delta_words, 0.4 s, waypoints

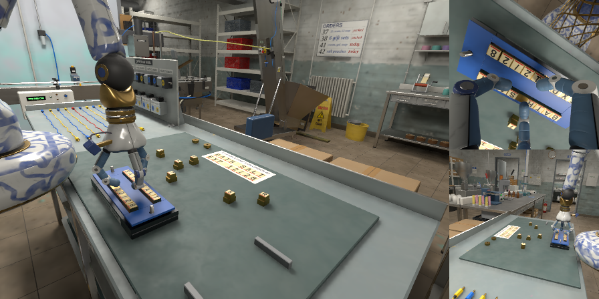R -209 287 500, 6 99 -8, -67 10 73, 44, tips 0 -30 133, 26 15 133, -26 15 133. Base. Camera 346, 2 35 94, 100 -4 0

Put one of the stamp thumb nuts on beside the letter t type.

R up 22 open 1i500500500m500500500 B500500500
